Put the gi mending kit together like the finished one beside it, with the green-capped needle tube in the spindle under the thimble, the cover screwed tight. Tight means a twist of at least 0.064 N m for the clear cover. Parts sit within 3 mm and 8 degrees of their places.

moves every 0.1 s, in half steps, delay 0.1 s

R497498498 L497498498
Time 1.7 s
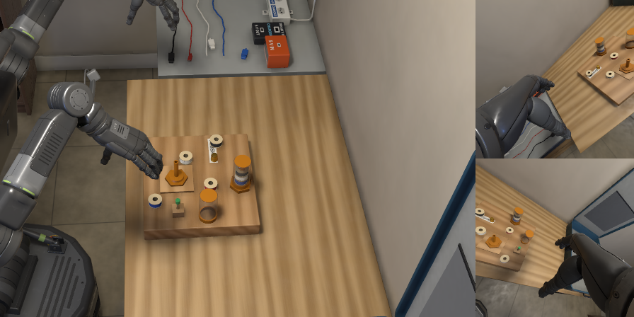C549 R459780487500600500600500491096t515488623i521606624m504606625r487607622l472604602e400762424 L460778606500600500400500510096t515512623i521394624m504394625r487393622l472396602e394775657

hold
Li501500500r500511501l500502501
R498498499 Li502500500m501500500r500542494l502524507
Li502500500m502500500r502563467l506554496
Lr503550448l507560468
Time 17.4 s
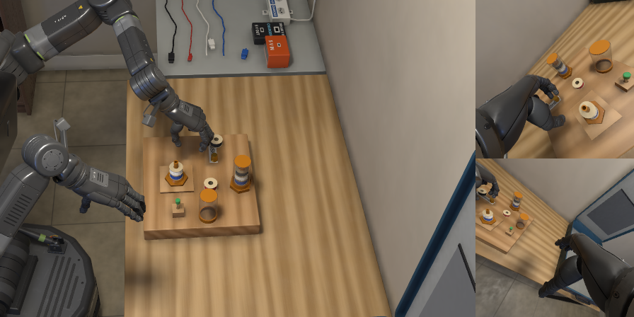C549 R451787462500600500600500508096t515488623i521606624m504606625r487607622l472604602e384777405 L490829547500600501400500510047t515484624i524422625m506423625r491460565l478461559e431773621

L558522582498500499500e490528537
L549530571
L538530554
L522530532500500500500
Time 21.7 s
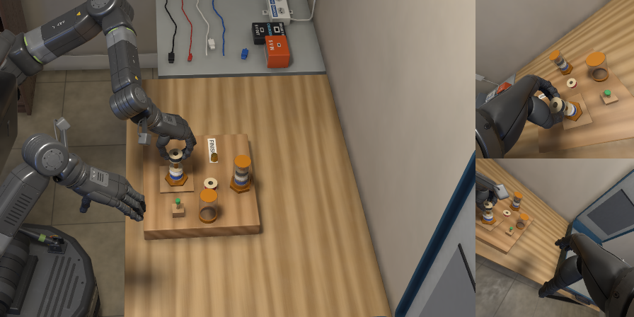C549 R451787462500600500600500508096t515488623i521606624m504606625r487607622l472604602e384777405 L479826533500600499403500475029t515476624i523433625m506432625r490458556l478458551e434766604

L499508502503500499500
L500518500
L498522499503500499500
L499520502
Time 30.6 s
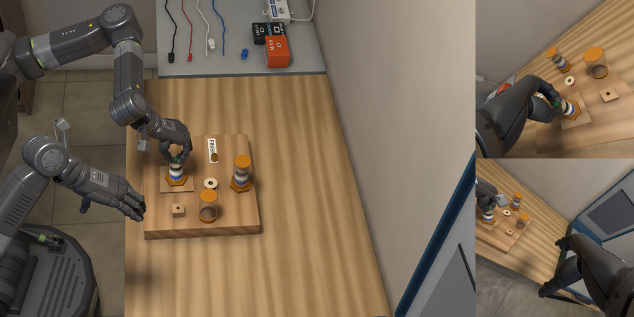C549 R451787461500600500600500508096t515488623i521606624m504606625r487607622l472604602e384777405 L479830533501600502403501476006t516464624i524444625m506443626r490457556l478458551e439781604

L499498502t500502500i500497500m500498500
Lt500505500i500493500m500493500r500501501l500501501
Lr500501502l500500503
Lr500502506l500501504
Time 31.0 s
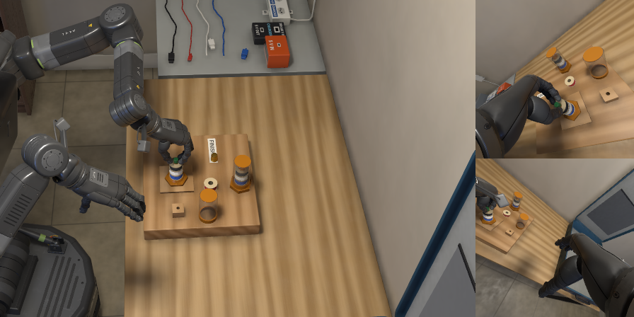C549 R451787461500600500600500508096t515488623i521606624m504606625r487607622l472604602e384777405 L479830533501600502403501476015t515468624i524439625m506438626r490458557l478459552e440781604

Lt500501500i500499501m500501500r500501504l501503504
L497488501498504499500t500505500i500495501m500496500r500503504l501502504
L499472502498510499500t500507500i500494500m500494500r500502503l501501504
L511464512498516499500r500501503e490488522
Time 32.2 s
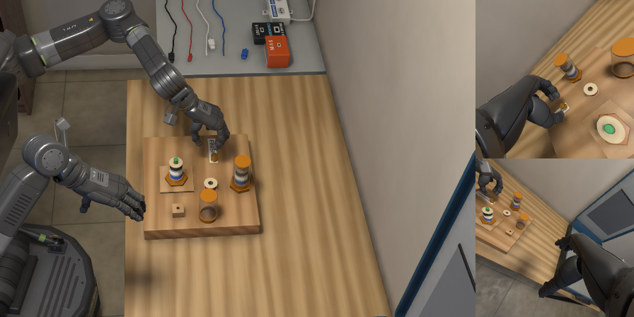C549 R451787462500600500600500508096t515488623i521606624m504606625r487607622l472604602e384777405 L501832550500600500401500510032t515477624i524430625m506430626r491460566l479461560e436788621

L514534514500512500500e498518511
L501518506e499510504
L497512501500502500500
hold
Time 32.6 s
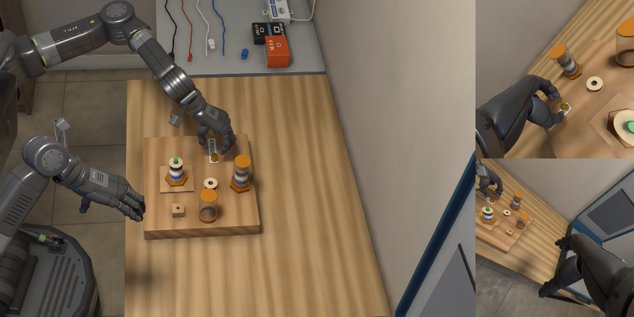C549 R451787462500600500600500508096t515488623i521606624m504606625r487607622l472604602e384777405 L504839553500600500402500518032t515477624i524430625m506430626r491460566l479461560e436792623

hold
L497500501
L497512501
L499526502t500498500i500502500m500502500
L498534503t500495499m500503499
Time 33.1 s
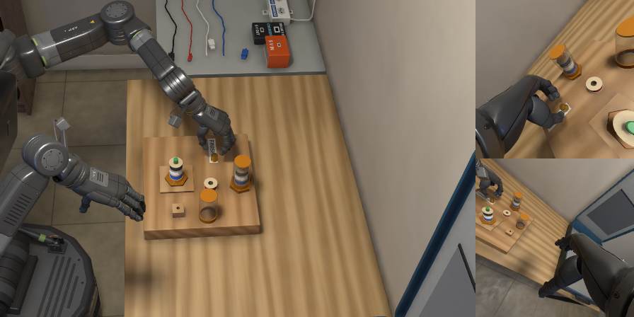C549 R451787462500600500600500508096t515488623i521606624m504606625r487607622l472604602e384777405 L504840552500600500402500518032t515477624i524430625m506430626r491460566l479461560e436793623

L498532503t500498500m500503500
L497522501t500496500i500505500m500505500
L497514501m500505500
L497506501t500496500i500505500m500505500
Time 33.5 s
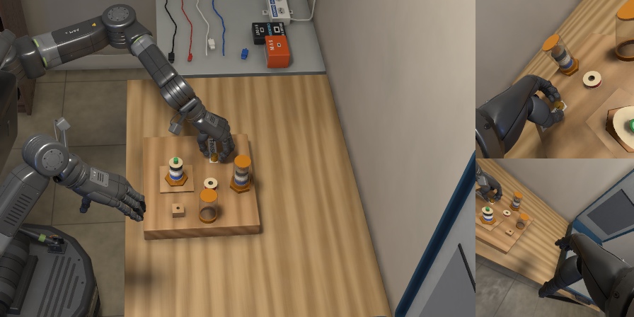C549 R451787462500600500600500508096t515488623i521606624m504606625r487607622l472604602e384777405 L504846553500600500402500518026t515474624i524433625m506433625r491460566l479461560e436796624

Lt500496500i500505500m500505500
L499498502i500505500m500505500
Lt500496500i500505500m500505500
Lt500501500i500506500m500500499
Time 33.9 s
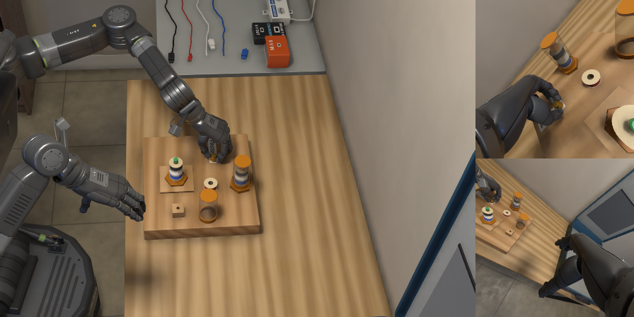C549 R451787462500600500600500508096t515488623i521606624m504606625r487607622l472604602e384777405 L504848552500600500402500518015t515469624i524440626m506440626r491460566l479461560e436797624

Lt500497499i499501499m500502499
L497496501t500492498i499502499m500504499r499500499l500500499
L492486494t501490498m500504499r499500497l501500497
L482470488i499503499
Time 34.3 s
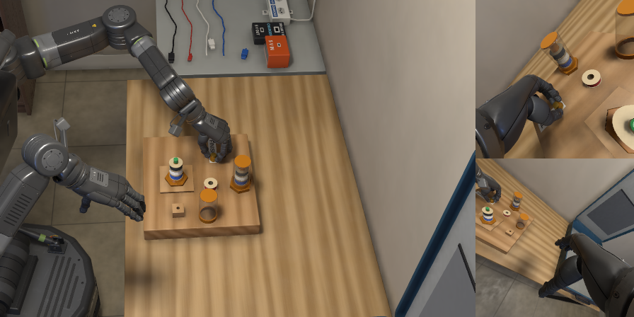C549 R451787462500600500600500508096t515488623i521606624m504606625r487607622l472604602e384777405 L504848552500600500402500518013t515469624i524442625m507441625r490459566l479461559e436797624

L468452476t500492498i499505499m499505498r500500497l501499497e500470493
L453438466r500500497l501500497
L444428458i499505498l500500498
L441426456t500492498r500500497l500500498
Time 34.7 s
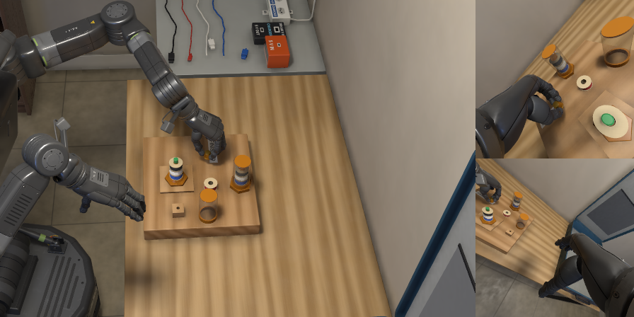C549 R451787462500600500600500508096t515488623i521606624m504606625r487607622l472604602e384777405 L498839548500600500402500518012t516468624i524442626m506441626r490460562l479460556e436792623

L439428454
L440434457r500499497l500499498
L444446458t500491497l500499498e501460469
L451464465502500501500r500499498
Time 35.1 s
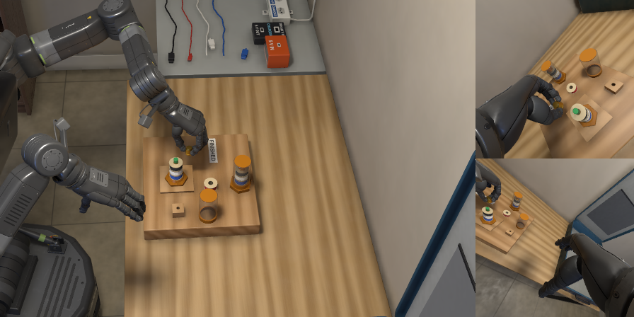C549 R451787462500600500600500508096t515488623i521606624m504606625r487607622l472604602e384777405 L486825538500600500402500518012t516468624i524442625m506442626r490460559l479460553e436784619

L467490478r500499499l500499499
L482510491r500499499l500499499
L496514499
hold
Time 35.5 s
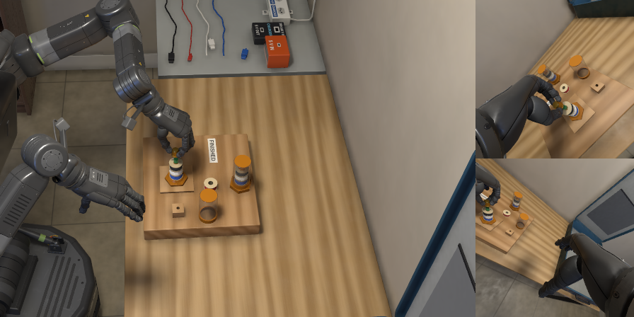C549 R451787461500600500600500508096t515488623i521606624m504606625r487607622l472604602e384777405 L479822533500600501402500518012t515468624i524442625m506442626r490458557l478459552e436780615

Lr500499499
hold
hold
L499504502505500496500
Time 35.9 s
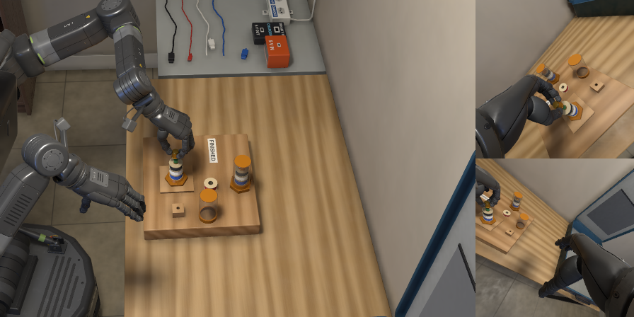C549 R451787462500600500600500508096t515488623i521606624m504606625r487607622l472604602e384777405 L479823533500600500402500518012t515468624i524442625m506442626r490457556l478459551e436781615

L498512499510500492500
L498518499507500493500
L499520502t500493498i500503499m500504498
L498520503t500498500i500501500m500501500
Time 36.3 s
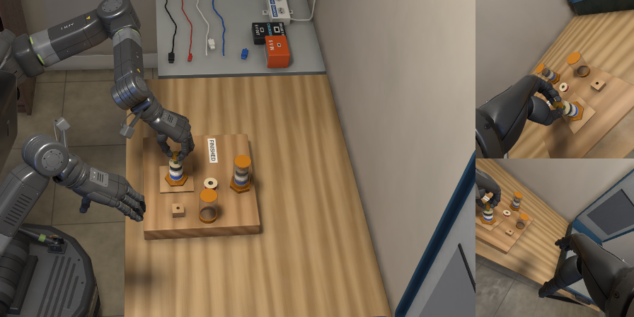C549 R451787461500600500600500508096t515488623i521606624m504606625r487607622l472604602e384777405 L480825533504600505402503518012t515468624i524442625m506442626r490457556l478459551e437781613

L498516503t500501500i500499500m500499500
Lt500501500i500499500m500499500
Lt500502500i500498500m500498500
Lt500502500i500497500m500497500
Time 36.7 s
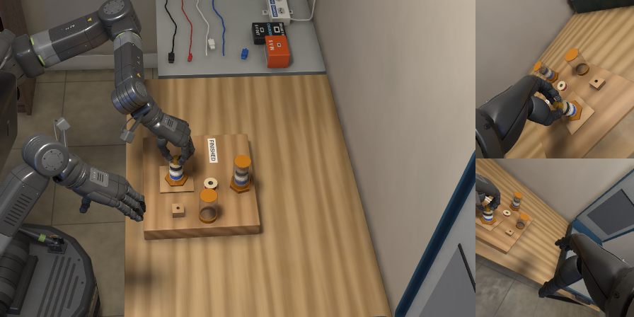C549 R451787462500600500600500508096t515488623i521606624m504606625r487607622l472604602e384777405 L480829533504600505402503518015t515470624i524441625m506440626r490457556l478459551e437783614

Lt500505500i500493500m500493500r500501501l500501501
Lt500504500i500493500m500493500r500503503l501502503
Lt500502500r500502506l501502505
Lm500498499
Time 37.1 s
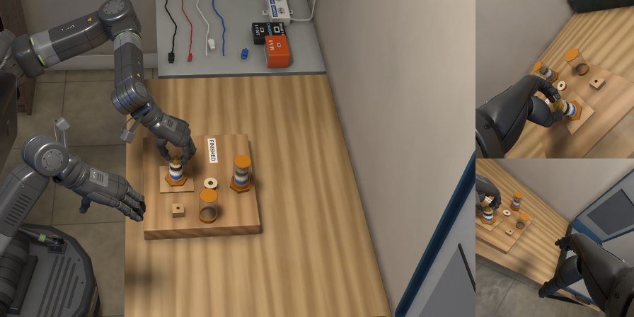C549 R451787461500600500600500508096t515488623i521606624m504606625r487607622l472604602e384777405 L479829533504600505402503518025t515474624i524434625m506434626r490459557l478460552e437782614

L499492502t500503500i500496500m500497499r500500503
L499476502t500508500i500491500m500491500r500500502l500500502
L507460490499500502500t500513500i500486500m500486500r500500502
L524452468t500514500i500487500m500487500r500500502l500500502
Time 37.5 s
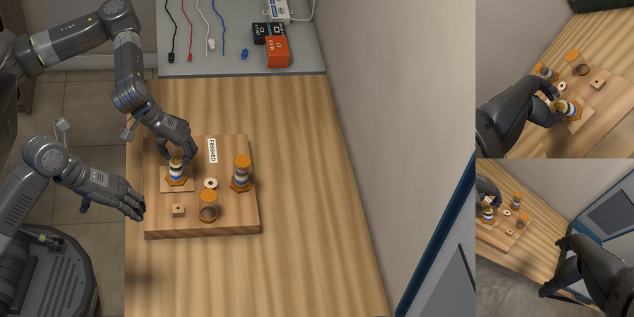C549 R451787461500600500600500508096t515488623i521606624m504606625r487607622l472604602e384777405 L480827533504600505402503518034t515478624i524428625m506429625r490460562l479461557e437782614

L542454444496500502500r500500502e512478436
L553462427r500500502l500500502
L559470422497500501500
L561484420497502501500
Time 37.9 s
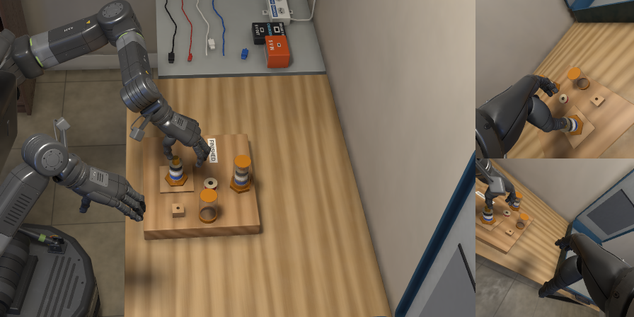C549 R451787461500600500600500508096t515488623i521606624m504606625r487607622l472604602e384777405 L487818523502600503402501518060t515491624i524416626m506416625r490460565l478461559e439778602

L557498425496500502500
L548516439l501500500
L533526457496500499500
L516528480
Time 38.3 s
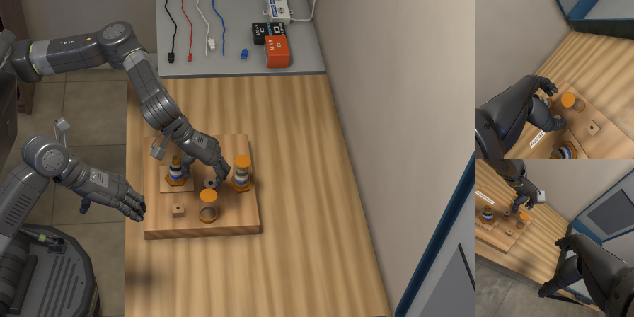C549 R451787461500600500600500508096t515488623i521606624m504606625r487607622l472604602e384777405 L498817509500600502402499518061t515491624i524416625m506416625r490460566l478461560e441780583

L505522496
hold
L499502502500500500500
hold
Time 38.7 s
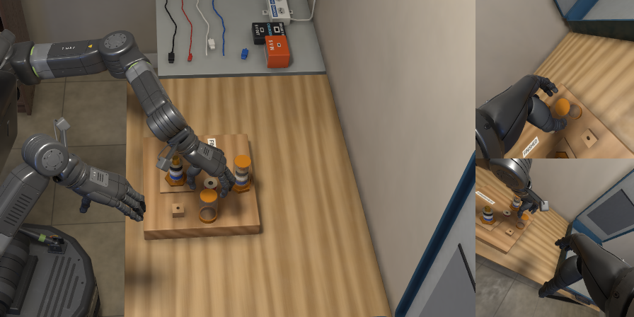C549 R451787462500600500600500508096t515488623i521606624m504606625r487607622l472604602e384777405 L501822504500600500402500518061t515492624i524416625m506416625r490460566l479461560e442783580

hold
L496514502
L496530502t500498500i500502500m500501500e503510502
L498538503t500495500m500502500e504516505
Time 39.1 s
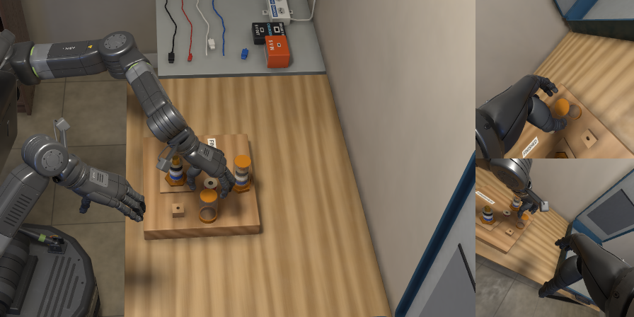C549 R451787461500600500600500508096t515488623i521606624m504606625r487607622l472604602e384777405 L501823504500600500402500518061t515492624i524416625m506416625r490460566l479461560e442784580

L501532503t500498500e503514502
L499524502t500495500i500505500m500505500
L499514502t500496500m500505500
L498506503t500496500i500505500m500505500
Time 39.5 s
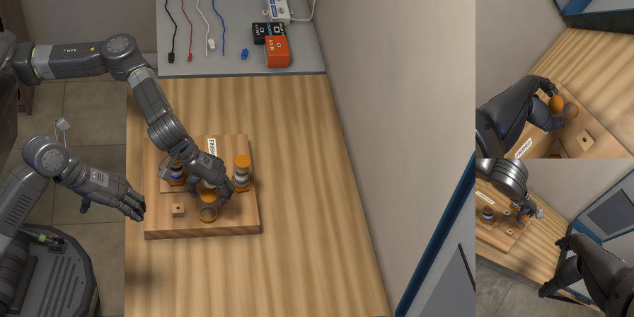C549 R451787461500600500600500508096t515488623i521606624m504606625r487607622l472604602e384777405 L502831504500600500402500518055t515488624i524418626m506419625r490460566l479461560e443786581

Lt500496500i500505500m500505500
Lt500496500i500505500m500505500
Lt500496500i500506500m500505500
Lt500499500i500501500m501500500
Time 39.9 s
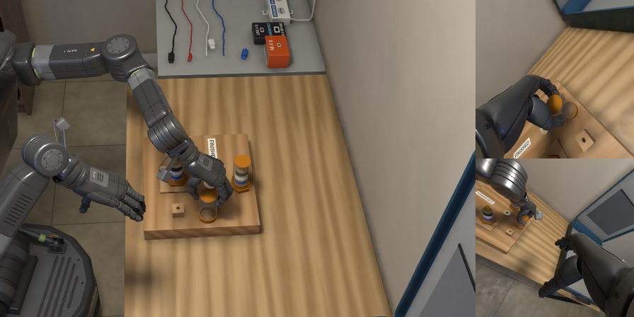C549 R451787461500600500600500508096t515488623i521606624m504606625r487607622l472604602e384777405 L502832504500600500402500518044t515484624i524425626m506425625r490460566l479461560e443787581

Lt500493499i499502499m500502499l500500499
L496496502500498500500t501486498i499505499m500505498r500500497l500500497
L492482509498484499500t501483497i499508499m500508498
L486462517498468499500i499508499r500500497l501500497
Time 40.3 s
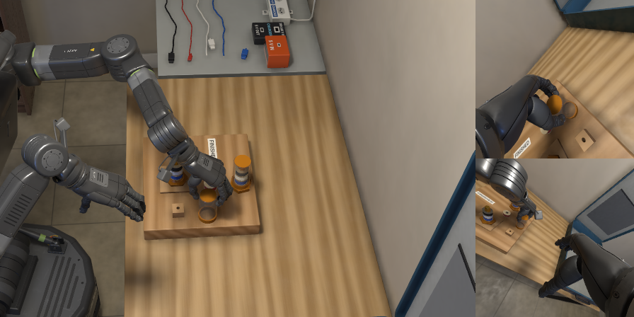C549 R451787461500600500600500508096t515488623i521606624m504606625r487607622l472604602e384777405 L501832504500600500402500518042t515483624i524426625m506425625r490460565l479461558e443787581

L473440533500454500500t501484497i499509498m500509498r500500497l501499498
L462426549500446500500l501499498
L452418561500440500500r500500497l500500498e482444512
L450420568500440500500e478442514
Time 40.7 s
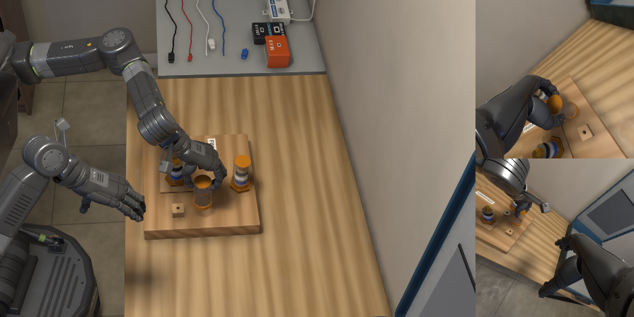C549 R451787461500600500600500508096t515488623i521606624m504606625r487607622l472604602e384777405 L497822510500600500401500488041t515482624i524427625m506426625r491460561l479460555e441780581

L445424571500440500500r499499497l500500498e478444514
L444434573501440503500e471436514
L445450571501438503500e464430510
L451468563502442501500i499508499r500499499l500499499e461432505
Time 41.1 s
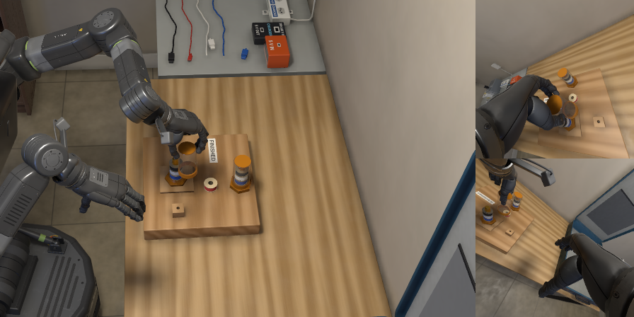C549 R451787462500600500600500508096t515488623i521606624m504606625r487607622l472604602e384777405 L486807524501600499414500448041t515482624i524427625m506426625r490459558l479460553e436768585

L467494543502458501500e469452499
L484512523500476500500e480470494
L493514510r500499499l500499499
hold
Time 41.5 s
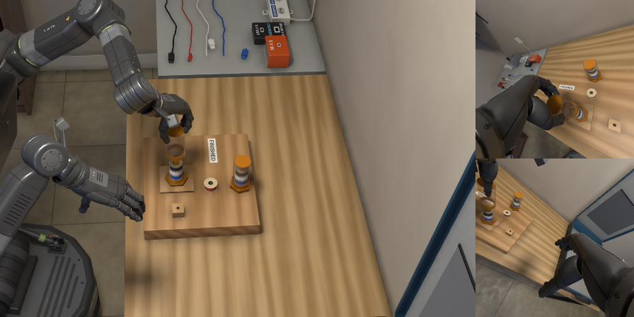C549 R451787461500600500600500508096t515488623i521606624m504606625r487607622l472604602e384777405 L480805533501600500434500425041t515482624i524427625m506426625r490459557l478459552e430757586

hold
hold
L499512504501500503500
L501526503
L501534503
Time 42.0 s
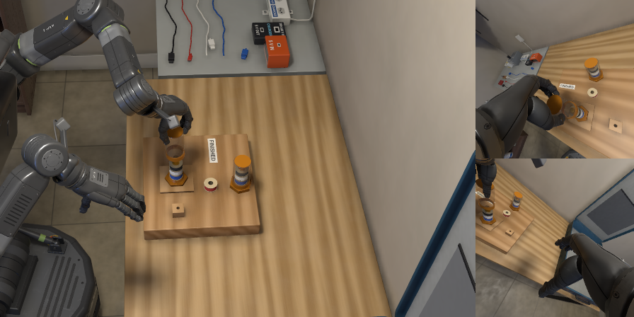C549 R451787461500600500600500508096t515488623i521606624m504606625r487607622l472604602e384777405 L479806533500600500435500424041t515482624i524427625m506426625r490458556l478458551e430757586

L499532502
L498530503
L498528503
L498538503e507512500
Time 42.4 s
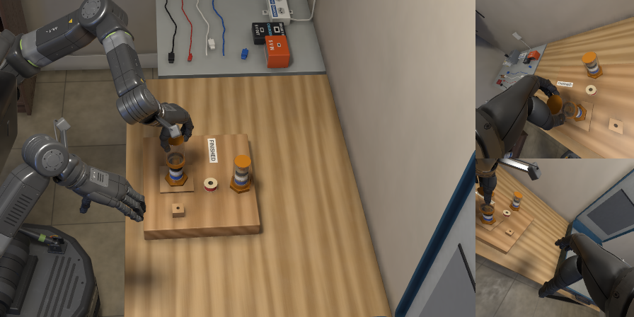C549 R451787461500600500600500508096t515488623i521606624m504606625r487607622l472604602e384777405 L480814533499600500435500424041t515482624i524427625m506426625r490458556l478458551e432760587

L498548503
L499550502
L499540502
L498526503
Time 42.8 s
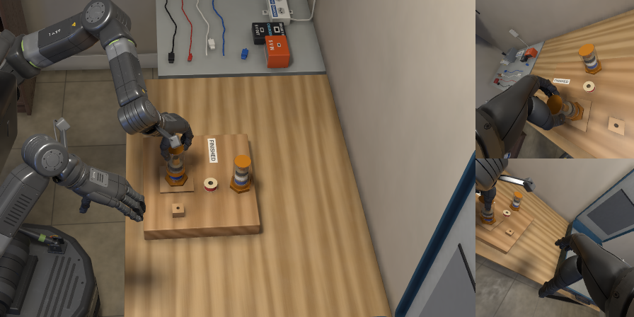C549 R451787461500600500600500508096t515488623i521606624m504606625r487607622l472604602e384777405 L479822533499600500435500424041t515482624i524427625m506426625r490458556l478458551e434763587

L498516503
L498508503
L499504502
L499502502
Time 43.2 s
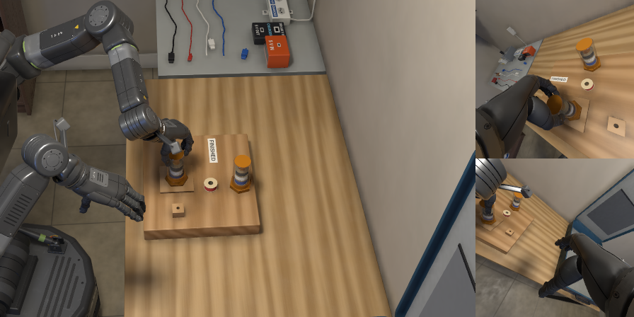C549 R451787461500600500600500508096t515488623i521606624m504606625r487607622l472604602e384777405 L480827533500600500435500424041t515482624i524427625m506426625r490458556l478458551e435765587

hold
hold
L496500502500540500500
L498502503500582500500e492494569
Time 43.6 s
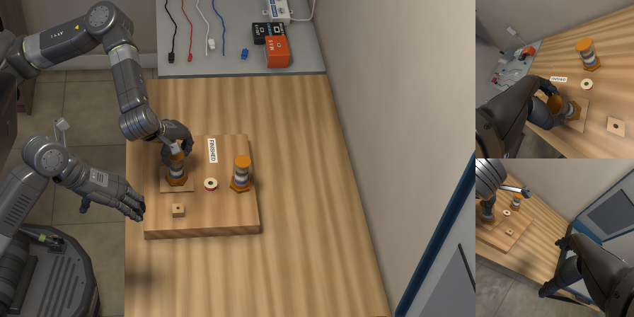C549 R451787461500600500600500508096t515488623i521606624m504606625r487607622l472604602e384777405 L480828533500600500435500424041t516482624i524427625m506426625r490458556l478458551e435766587

L497502505500602500500
L497500505500604500500
L496502502499606502500e490526594
L497502501499606502500
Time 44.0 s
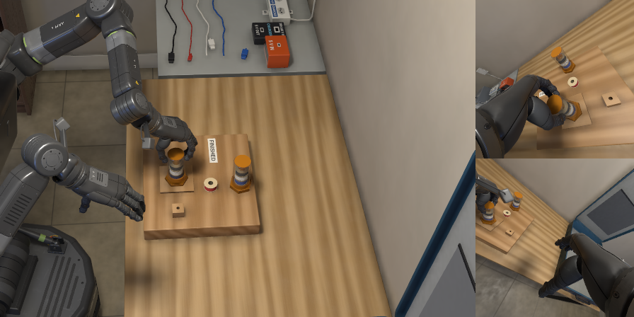C549 R451787462500600500600500508096t515488623i521606624m504606625r487607622l472604602e384777405 L480828533500600501403500477041t516482624i524426625m506426625r490458556l478458551e434766603

L496502502500604500500
L498502503498604499500e492548569
L498502503498600499500
L498500503500594500500
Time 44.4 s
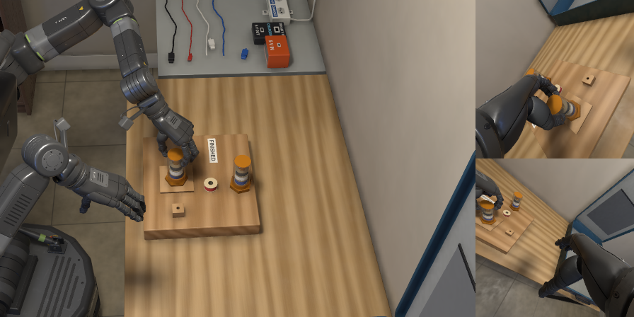C549 R451787461500600500600500508096t515488623i521606624m504606625r487607622l472604602e384777405 L480828533500600501412499548041t516482624i524426625m506426625r490458556l478458551e432774620

L498502503500592500500
L499502504499594502500
L499502504499598502500
L499502504500602500500t499484497r500499499
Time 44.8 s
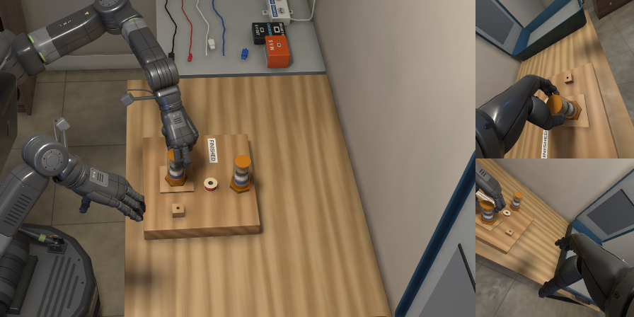C549 R451787461500600500600500508096t515488623i521606624m504606625r487607622l472604602e384777405 L479828533500600501460499592041t516482624i524426625m506426625r490458556l478458551e434785624

L499502502500604500500
L499502502500606500500
L499502502499606502500e530514402
L498502503499608502500
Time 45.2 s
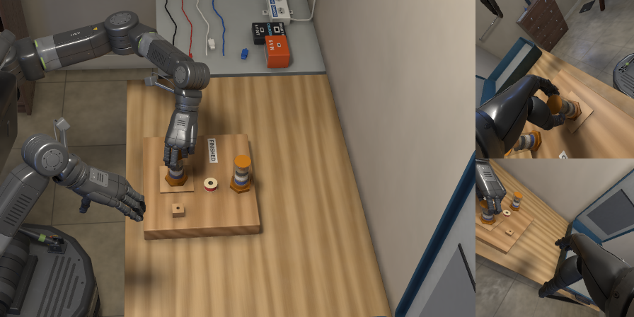C549 R451787462500600500600500508096t515488623i521606624m504606625r487607622l472604602e384777405 L480828533501600501530499595041t516482624i524426625m506426625r490457556l478458551e440794612

L498502503500594500500
L497502501500570500500
L499500502500550500500
L499500502500542500500
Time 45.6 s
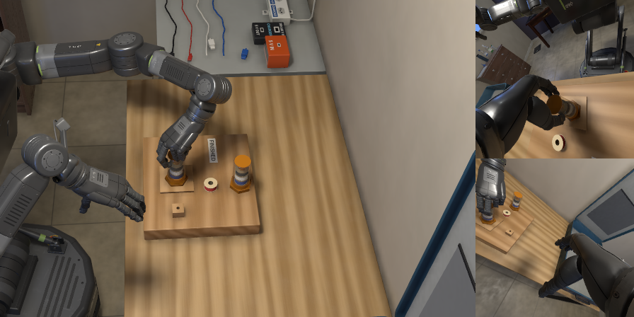C549 R451787461500600500600500508096t515488623i521606624m504606625r487607622l472604602e384777405 L479828533500600499579500562041t516482624i524426625m506426625r490457556l478458551e444795592

L499502502501540498500e497478447
L499502502501536498500e493460452
L499500502501524498500
hold
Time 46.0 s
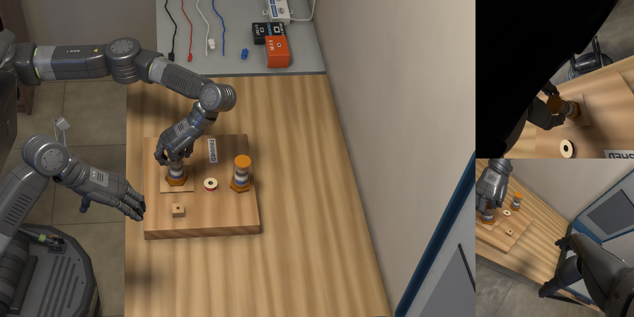C549 R451787462500600500600500508096t515488623i521606624m504606625r487607622l472604602e384777405 L479828533500600500594500534041t516482624i524426625m506426625r490457556l478458551e444790583

hold
hold
L498498503
hold
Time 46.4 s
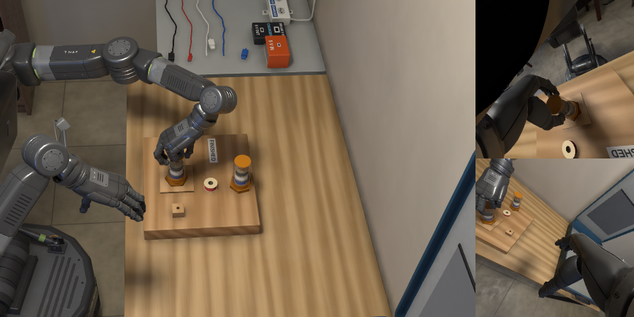C549 R451787462500600500600500508096t515488623i521606624m504606625r487607622l472604602e384777405 L480828533500600500595500530041t516482624i524426625m506426625r490457556l478458551e443789581

L499498502
hold
L498498503
hold
hold
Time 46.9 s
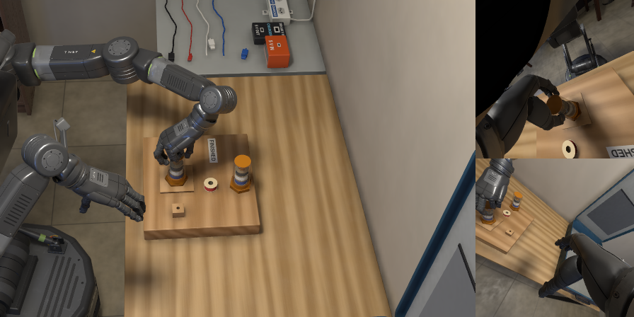C549 R451787461500600500600500508096t515488623i521606624m504606625r487607622l472604602e384777405 L480828533500600500595500530041t515482624i524426625m506426625r490457556l478458551e443789581

hold
L497500501500506500500t500485497m500507498e497490486
L497502501500510500500t500493499i500503499m500503499e494480479
L497502501500512500500t500501500i500499500m500500501e493476474
L499500502500504500500t500501500m500499500e491480484
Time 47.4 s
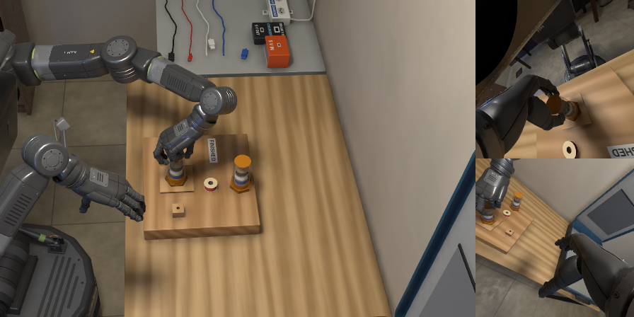C549 R451787461500600500600500508096t515488623i521606624m504606625r487607622l472604602e384777405 L479828533500600500596500526042t515482624i524426625m506426625r490457556l478458551e443787580

L499500502500464500500t500501500i500498500m500498500e499488538
L499502502500420500500t500502500i500498500m500498500e501498599
L498500506498396499500t500504500i500496500m500496500e500508633
L497494505498388499500t500505500i499493500m500494500r500502504l500502504
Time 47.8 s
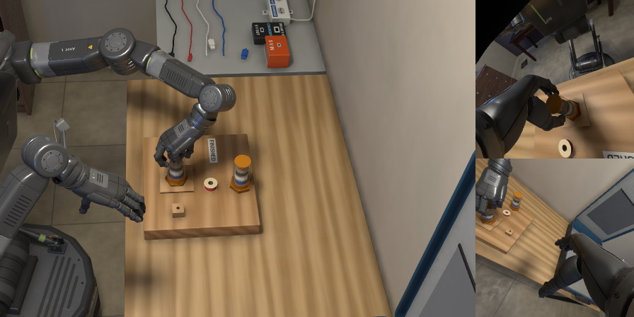C549 R451787461500600500600500508096t515488623i521606624m504606625r487607622l472604602e384777405 L480829533500600501588500548046t515484624i525424625m506423625r490457556l478458551e442784587

L496492502498388499500t500503500i499495500r500501503l500501503
L496494499498388499500r500502506l501502505
Re500500500 L498496499498388499500l500500503e455456585
L497496501498390499500l500500503
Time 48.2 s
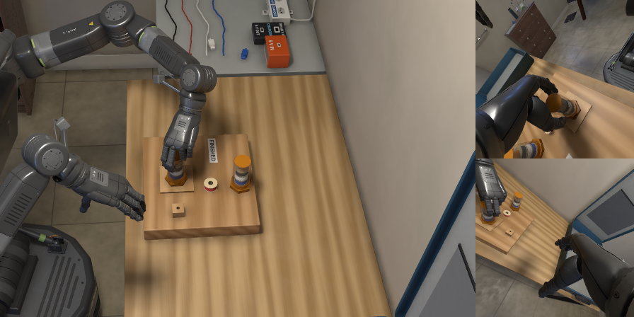C549 R451787462500600500600500508096t515488623i521606624m504606625r487607622l472604602e384777405 L480829534500600501528499596056t515489624i524418625m506418626r490459560l478460555e438782612

L497494501498396499500r500500502l500500502e451420530
L496496499497406498500r500500502e452408499
L497496498498412499500r500500502l501500501e448390463
L497498498500416500500r500500502l501500501
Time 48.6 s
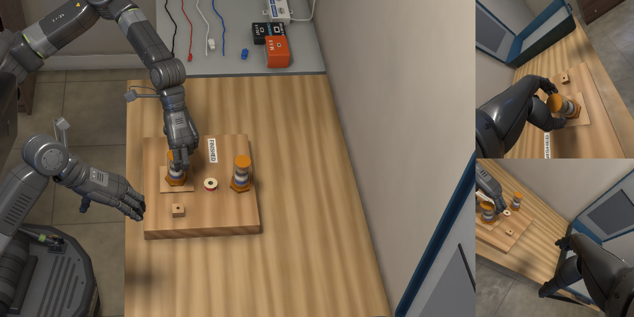C549 R451787462500600500600500508096t515488623i521606624m504606625r487607622l472604602e383777405 L480828534500600501456499590057t515489624i524418625m506417626r490460563l478460558e428766619

L498498499500414500500r500500502e437382396
L499496502498412499500l500501501
L498496503498410499500e444426376
L498498503500408500500e474468406
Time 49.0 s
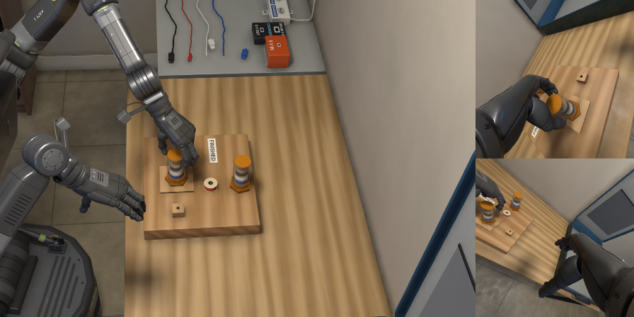C549 R451787462500600500600500508096t515488623i521606624m504606625r487607622l472604602e384777405 L479828533500600501413500549057t515489624i524418625m506417626r490460566l479461559e415743600

L501498503500398500500e504500433
L502498501498390499500e532524449
L500500500498390499500e553546461
L498498499500388500500e565562464
